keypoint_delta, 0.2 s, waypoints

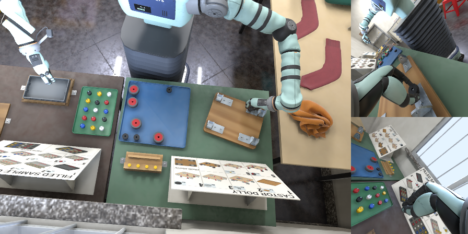R -418 846 429, 6 98 -16, 37 -17 -91, 0, tips 12 34 104, 18 42 105, 4 41 105. L 414 1026 403, -1 100 -1, 97 1 -25, 12, tips 13 -22 104, 13 -56 105, 5 -37 57. Base. Camera 1065, 6 94 32, 100 -6 0

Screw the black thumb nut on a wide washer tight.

R500500500500500500500500500t500504499i500497499m500499500 L500500499486499497517500508t500498500i500501500m500500501 B500500500
